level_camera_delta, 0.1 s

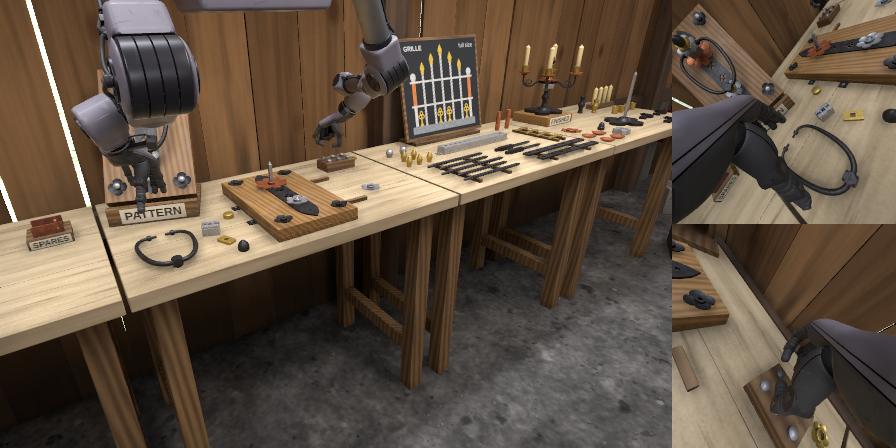R -38 415 1513, -6 100 1, -89 -6 46, 15, tips 15 26 109, 23 68 110, 5 43 74, -11 40 66, -27 38 59. L -422 349 893, 0 100 0, 6 0 -100, 96, tips 15 12 123, 26 -105 124, 5 -106 125, -16 -106 122, -40 -102 103. Base. Camera 1323, -1 43 90, 100 3 0

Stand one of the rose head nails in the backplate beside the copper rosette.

R500529501501501500500t500499500i500499500m500500500r500500500l500500500 L500500500 B500500500
